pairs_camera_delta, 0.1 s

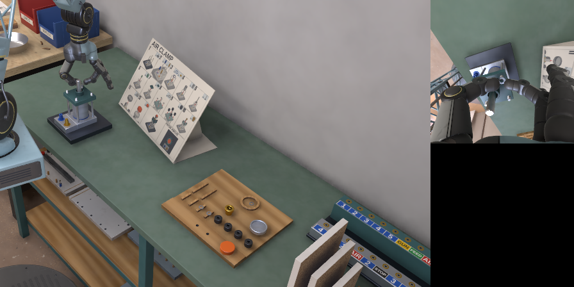R -484 -218 1884, -9 79 61, 92 -17 36, 7, tips 0 -17 158, 30 98 175, 0 13 160, -30 95 176. Camera 1187, 10 -78 -61

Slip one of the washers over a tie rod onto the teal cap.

position x=+0 y=+2 z=+1 grip=-7 thumb thumb_x=+0 thumb_y=+7 thumb_z=-4 index index_x=+0 index_y=+0 index_z=+0 middle middle_x=+0 middle_y=-11 middle_z=-6 ring ring_x=+0 ring_y=+0 ring_z=+0
